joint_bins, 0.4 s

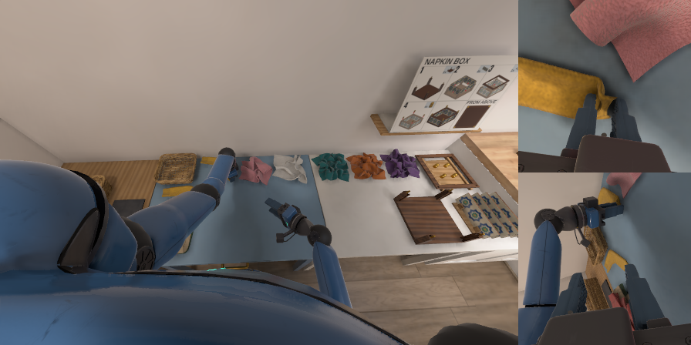R joints -22 -18 114 50 -47 30, 406 53 992, 46 79 -40, -14 -38 -91, 45. L joints 10 32 39 -3 -67 -55, 599 321 794, 6 6 -100, -72 -69 -9, 20. Torso joints 777. Base. Camera 98 18 1690, 54 15 -83, 27 -96 0

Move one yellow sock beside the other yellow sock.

128 128 128 128 128 128 122 129 130 126 128 128 127 28 128 128 128 128
